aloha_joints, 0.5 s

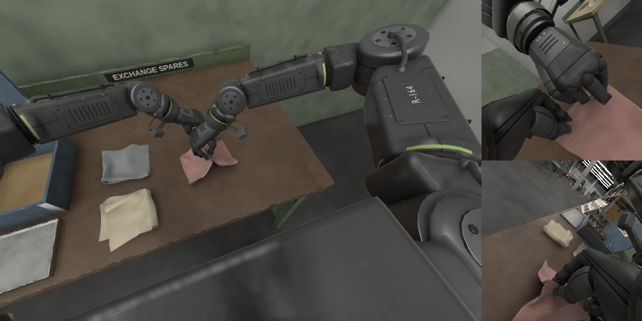R joints 95 38 -111 109 108 -38 -34, 435 -29 91, 0 0 -100, -4 100 0, 0, tips 10 30 105, 20 40 105, 6 43 106, -8 36 47, -18 35 43. L joints 91 24 -106 87 114 -42 -38, 514 -22 91, 0 0 -100, -4 100 0, 0, tips 12 -32 105, 21 -40 105, 6 -42 106, -8 -36 47, -18 -35 43. Torso joints 690. Base. Head -20 58. Camera 119 -24 545, 50 -18 -85, -34 -94 0
[1.593, 0.420, -1.858, 1.514, 1.996, -0.733, -0.663, 0.00, 0.012, -0.032, 0.105, 0.021, -0.040, 0.105, 0.006, -0.042, 0.106, -0.008, -0.036, 0.047, -0.018, -0.035, 0.043, 1.661, 0.656, -1.944, 1.899, 1.893, -0.668, -0.589, 0.00, 0.010, 0.030, 0.105, 0.020, 0.040, 0.105, 0.006, 0.043, 0.106, -0.008, 0.036, 0.047, -0.018, 0.035, 0.043, 0.690, 0.000, 0.000, 0.000, -0.346, 1.013]

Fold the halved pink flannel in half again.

[1.661, 0.400, -1.787, 1.507, 2.042, -0.840, -0.653, 0.00, 0.018, -0.070, 0.083, 0.013, -0.022, 0.096, 0.003, -0.024, 0.094, -0.008, -0.036, 0.047, -0.018, -0.035, 0.043, 1.754, 0.710, -1.882, 1.952, 1.943, -0.754, -0.526, 0.00, 0.017, 0.067, 0.084, 0.013, 0.022, 0.095, 0.003, 0.024, 0.094, -0.009, 0.036, 0.046, -0.018, 0.034, 0.043, 0.689, 0.000, 0.000, 0.000, -0.346, 1.013]
